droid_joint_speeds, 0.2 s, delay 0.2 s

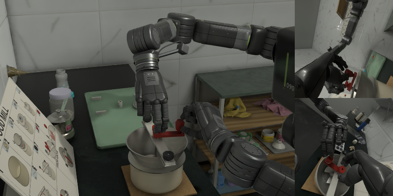R joints 104 21 -90 77 117 -64 -33, 521 19 179, -1 0 -100, 9 100 0, 33, tips 15 23 124, 24 70 125, 6 71 125, -10 40 65, -21 39 59. L joints 46 48 -43 109 141 -40 -105, 453 47 185, 44 -79 -43, 38 60 -71, 14, tips 16 -32 125, 24 -62 125, 6 -61 125, -10 -40 65, -21 -39 59. Torso joints 255. Base. Camera 739 738 589, -23 -88 -41, -97 26 -1

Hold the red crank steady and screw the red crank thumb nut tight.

[0.18, 0.26, 0.05, 0.20, 0.02, -0.10, 0.22, 0.65, 0.000, 0.000, 0.000, 0.000, 0.000, 0.000, 0.000, 0.000, 0.000, 0.000, 0.000, 0.000, 0.000, 0.000, 0.000, -0.17, 0.20, 0.39, 0.11, 0.05, -0.20, 0.17, 0.85, 0.000, 0.000, 0.000, 0.000, 0.000, 0.000, 0.000, 0.000, 0.000, 0.000, 0.000, 0.000, 0.000, 0.000, 0.000, 0.002, 0.000, 0.000, 0.00]
